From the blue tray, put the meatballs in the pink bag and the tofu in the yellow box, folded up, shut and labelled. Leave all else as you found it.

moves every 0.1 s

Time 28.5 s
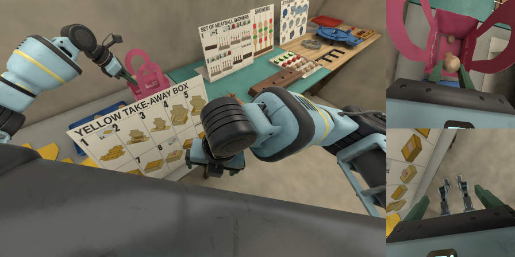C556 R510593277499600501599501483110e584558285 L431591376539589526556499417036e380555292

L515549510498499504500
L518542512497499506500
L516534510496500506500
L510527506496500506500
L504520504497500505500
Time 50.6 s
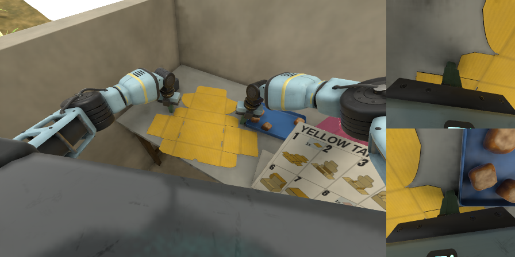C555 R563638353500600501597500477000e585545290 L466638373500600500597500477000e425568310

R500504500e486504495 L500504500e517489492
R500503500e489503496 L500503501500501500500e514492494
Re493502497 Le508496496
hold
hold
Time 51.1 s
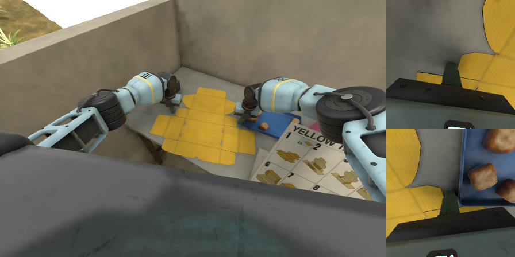C555 R564644357500600500597500477000e581552292 L467644378500600500597500477000e432569312

R499503500
R496502501 L503502500
R494501501 L506501499
R493501501 L506500499
hold
L502500500
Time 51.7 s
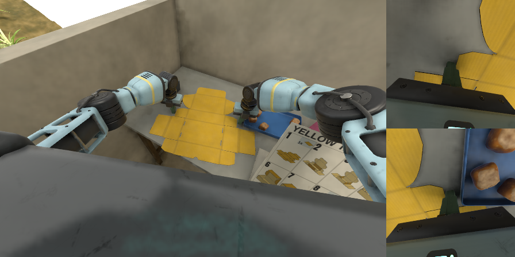C556 R563644357500600500597500477000e580551292 L468644377500600500597500477000e432569311

hold
hold
hold
R495501501e499506499 L503500499
R492499502e499506499 L506499499
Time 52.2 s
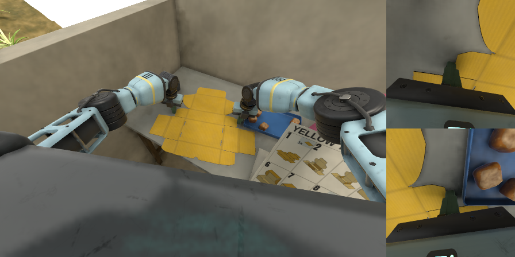C556 R562644357500600500597500477000e580552292 L468644377500600500597500477000e432569311

R494492501e502499500 L505491499
R492483501e505491500 L507483498
R489478502e503486501 L511478498
R486479502e499487502 L513479497
R483481503e496488502 L517481496
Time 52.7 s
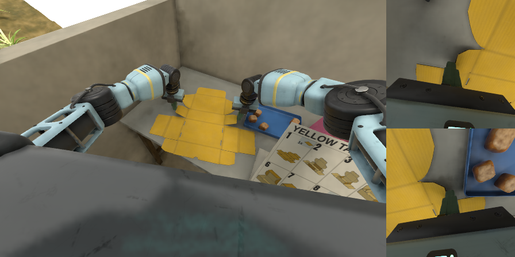C556 R559634358501600500597499477000e582548292 L471634376499600500597501477000e430566313

R481483504 L519483496
R482488503 L518488496
R485492503 L515492497
R499496499 L500496500
R514500496 L486500504
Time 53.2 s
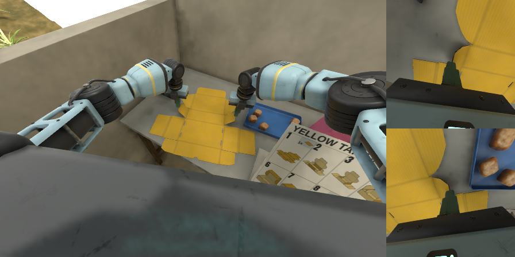C556 R555629358500600500597500477000e580544293 L475629375500600500597500477000e431563313

R521509496 L479509505
R517517496 L482517504
R510525497 L490526502
R501525500 L500525501
R490510502e488506503 L510510498
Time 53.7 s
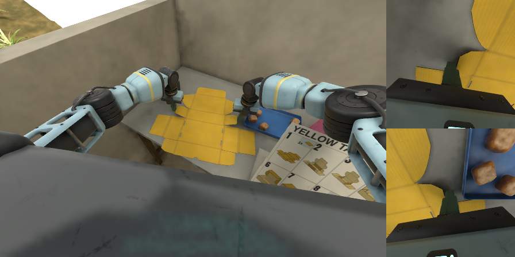C556 R560639357500600499597500477000e583550291 L470639376500600500597500477000e430567312

R482492504e488494504 L517491496
R477483506501500503500e491490503 L523483495500500497500
R473487505501500506500e494495502 L526487493498500494500
R470493505502500509500e497500501 L530492492497500491500
R470495507503500511500e498503500 L530495493497500489500
